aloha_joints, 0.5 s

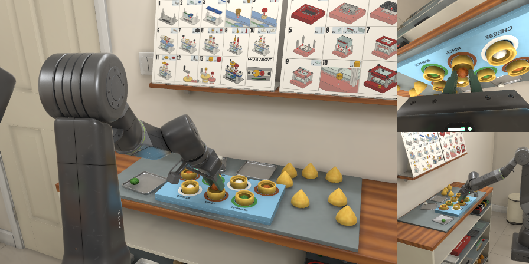R joints -1 19 99 -28 37 51, 565 -114 892, 45 -28 -85, 53 85 0, 25. Torso joints 266. Base. Camera -307 -278 1385, 91 22 -35, 22 -98 -4
[-0.014, 0.338, 1.725, -0.488, 0.653, 0.896, 0.23, 0.266, 0.000, 0.000, 0.000]

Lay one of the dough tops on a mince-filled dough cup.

[-0.014, 0.338, 1.727, -0.491, 0.651, 0.901, 0.36, 0.266, 0.000, 0.000, 0.000]
